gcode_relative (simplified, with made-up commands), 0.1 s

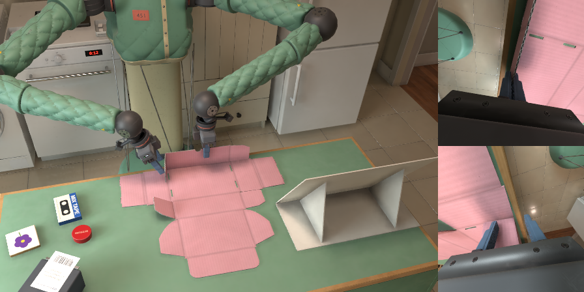R 727 -42 37, -1 42 -91, -100 0 1, 55. L 718 122 54, 3 0 -100, 100 1 3, 2. Base. Camera 1852 -88 1092, -74 17 -66, 20 98 3

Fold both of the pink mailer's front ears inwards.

T1 G91 G1 X-4.0 Y18.9 Z0.1 A0.0 B0.0 C0.0 S55.6
T2 G91 G1 X0.1 Y0.6 Z-0.1 A0.0 B0.0 C0.0 S0.0
